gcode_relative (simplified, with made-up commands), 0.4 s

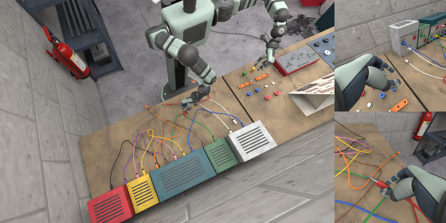R 442 -206 134, 51 -31 -80, -76 -60 -25, 5, tips 15 26 104, 14 50 105, 5 38 52, -8 35 47. L 414 292 251, -5 -59 -81, -100 9 -1, 12, tips 12 -22 104, 13 -57 105, 6 -36 62, -8 -34 55. Base. Camera 745 -391 1092, -35 8 -93, 41 91 -8

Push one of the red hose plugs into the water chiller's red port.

T1 G91 G1 X76.1 Y68.8 Z23.8 A9.7 B-8.6 C21.4 S0.0
T1 M100 (thumb) 0.9 1.9 -0.8
T1 M100 (index) 0.5 -1.1 -0.9
T1 M100 (ring) -1.0 1.0 0.1
T2 G91 G1 X0.0 Y0.0 Z0.0 A0.0 B0.0 C0.0 S12.4
